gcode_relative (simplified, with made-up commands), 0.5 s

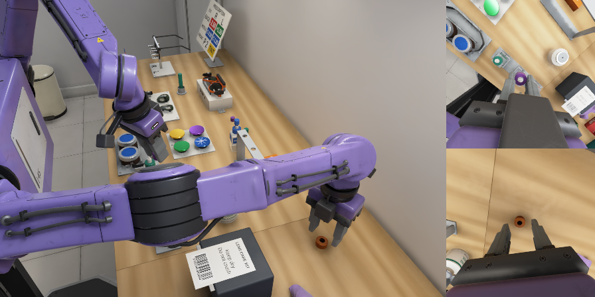R 663 -290 46, 0 0 -100, 43 -90 0, 45. L 364 -48 171, 23 13 -96, 51 -86 0, 25. Base. Camera 308 -641 626, 27 74 -61, 94 -35 -1

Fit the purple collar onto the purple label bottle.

T2 G91 G1 X-9.6 Y-9.1 Z-9.3 A0.5 B-0.3 C3.8 S0.0
